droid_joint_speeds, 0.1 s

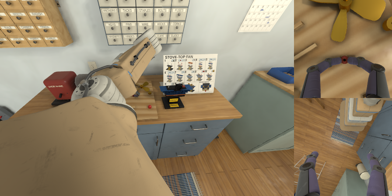R joints 134 26 -94 120 -84 41 94, 295 -181 255, 0 0 -100, 0 100 0, 126, tips 0 -74 146, 0 74 147. L joints 108 36 112 102 58 -8 -97, 204 660 8, 20 16 -97, 64 -77 0, 13, tips 0 19 130, 0 -11 131. Torso joints 539. Base. Head 65 42. Camera 53 77 520, 31 67 -67, 91 -42 0

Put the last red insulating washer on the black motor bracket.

[0.00, 0.01, 0.00, 0.01, 0.00, 0.00, 0.00, 0.00, 0.000, 0.000, 0.000, 0.000, 0.000, 0.000, 0.09, -0.04, -0.12, 0.05, 0.06, 0.06, -0.03, 1.00, 0.000, 0.000, 0.000, 0.000, 0.000, 0.000, 0.000, 0.000, 0.000, 0.00, 0.00, 0.00]
